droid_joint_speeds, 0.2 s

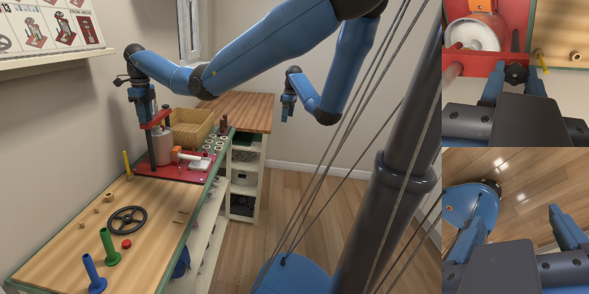R joints 46 1 113 0 -115 -46, 323 -467 142, 0 0 -100, 0 -100 0, 94. L joints -7 51 54 0 -105 -162, 697 143 250, 0 0 -100, -20 98 0, 32. Torso joints 803. Base. Camera 27 688 557, 46 -75 -47, -85 -53 1

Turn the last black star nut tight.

[0.00, 0.00, 0.00, 0.00, 0.00, 0.00, 0.00, 0.01, -0.03, 0.05, 0.03, 0.00, -0.22, 0.56, 0.000, 0.000, 0.000, 0.00]
